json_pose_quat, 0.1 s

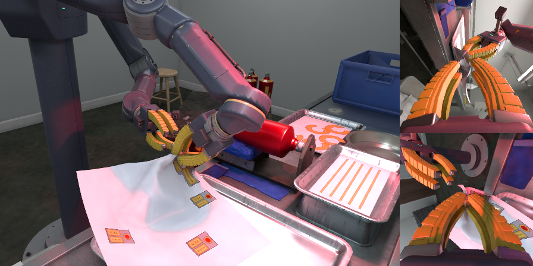R 573 -404 70, -62 34 -71, 60 -38 -70, 0. L 528 -340 77, 66 -75 -8, 12 0 99, 23. Camera 702 -1077 449, -11 90 -42, 99 14 4
{"right": {"position": [0.573, -0.404, 0.070], "rotation": [0.324, -0.805, -0.455, 0.202], "gripper": 0.000}, "left": {"position": [0.528, -0.340, 0.077], "rotation": [0.646, 0.674, 0.291, 0.209], "gripper": 0.023}}

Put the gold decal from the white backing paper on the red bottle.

{"right": {"position": [0.573, -0.403, 0.070], "rotation": [0.324, -0.805, -0.455, 0.201]}, "left": {"position": [0.537, -0.353, 0.074], "rotation": [0.662, 0.662, 0.249, 0.246], "gripper": 0.022}}
